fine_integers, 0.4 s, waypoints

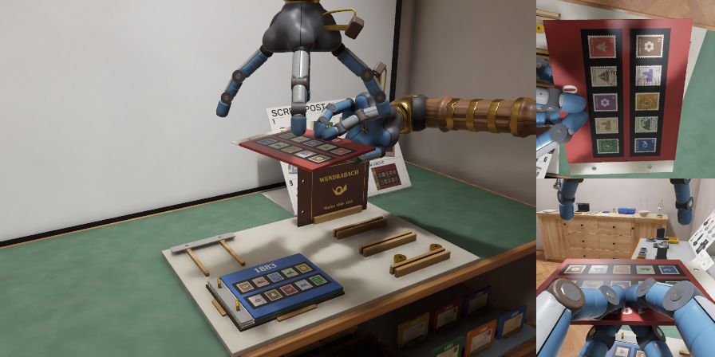R 534 -4 293, -19 98 -3, 71 12 -69, 4, tips 0 -11 177, 11 -1 177, -1 12 177, -12 1 177. L 520 56 343, 0 0 -100, -82 58 0, 195, tips 0 135 161, 135 0 164, 0 -135 164, -135 0 163. Base. Camera -116 474 506, 82 -45 -34, -49 -87 -2
53414,-408,29253,-14208,-7718,-4797,426,0,-1141,17706,1078,-61,17705,-89,1245,17657,-1217,86,17720,51993,5625,34314,14431,-27850,21,19540,0,13478,16089,13460,-3,16357,26,-13457,16354,-13483,35,16345,0,0,0

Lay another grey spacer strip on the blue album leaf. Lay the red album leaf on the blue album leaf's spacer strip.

53587,-51,29215,-14115,-7371,-4854,0,-300,1557,15707,-2622,1130,14604,1009,-2358,14756,2683,-1615,14320,52014,5596,34301,14431,-27854,19,19540,0,13547,16079,13498,-3,16333,29,-13494,16330,-13521,39,16320,5,-16,-2
